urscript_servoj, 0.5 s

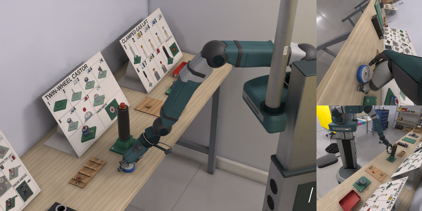R joints -83 75 79 -19 -41, 152 661 23, 42 19 -89, -41 91 0, 47, tips 15 4 125, 15 89 126, 7 43 74. Torso joints 782. Base. Camera -1291 923 1374, 78 -21 -59, -27 -96 -1
servoj([-1.4487, 1.3108, 1.3747, -0.3254, -0.7100])
rq_move(130)
set_thumb([0.015, 0.004, 0.125])
set_index([0.015, 0.089, 0.126])
set_middle([0.007, 0.043, 0.074])
set_torso([0.782])
set_base([0.000, 0.000, 0.0000])

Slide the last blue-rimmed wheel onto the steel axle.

servoj([-1.4485, 1.3242, 1.3646, -0.3300, -0.7101])
rq_move(134)
set_thumb([0.015, 0.006, 0.125])
set_index([0.015, 0.088, 0.126])
set_middle([0.007, 0.044, 0.073])
set_base([0.000, 0.000, -0.0002])
